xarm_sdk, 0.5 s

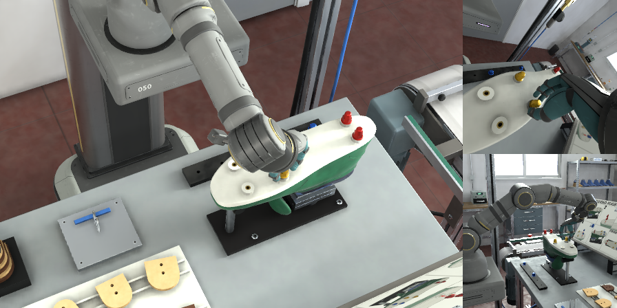R 528 60 198, 0 0 -100, -39 92 0, 22, tips 13 22 104, 20 56 105, 5 57 105. Base. Camera 1105 -370 1223, -51 29 -81, 44 90 5
arm.set_servo_cartesian([527.5, 60.4, 198.5, -179.9, -0.1, -156.9])
arm.set_gripper_position(231)
arm.move_thumb(12.6, 22.1, 104.4)
arm.move_index(20.3, 56.3, 104.9)
arm.move_middle(5.1, 56.9, 105.5)
base.move(0.0, 0.0, 0.0)

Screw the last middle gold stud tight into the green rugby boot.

arm.set_servo_cartesian([527.5, 60.5, 198.2, -179.9, -0.1, -156.8])
arm.set_gripper_position(109)
arm.move_thumb(12.6, 27.1, 104.4)
arm.move_index(20.3, 51.1, 104.9)
arm.move_middle(5.1, 48.5, 105.5)
